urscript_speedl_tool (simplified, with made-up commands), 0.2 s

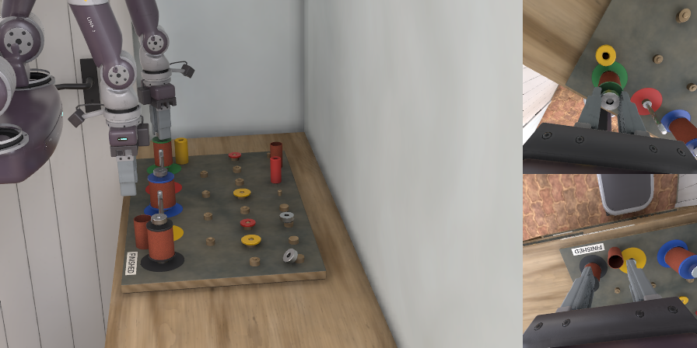R -268 636 1460, 0 100 0, -10 0 100, 52. L -253 680 1862, 1 100 0, 50 0 -87, 29. Base. Camera 798, -1 39 92, 100 2 0

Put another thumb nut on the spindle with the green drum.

right: speedl(in_tool([0.000, -0.002, 0.000, 0.00, 0.00, 0.00]), a=5)
right: rq_move(114)
left: speedl(in_tool([0.006, 0.003, -0.009, 0.02, 0.01, -1.98]), a=5)
left: rq_move(137)
set_base([0.000, 0.000, 0.00])
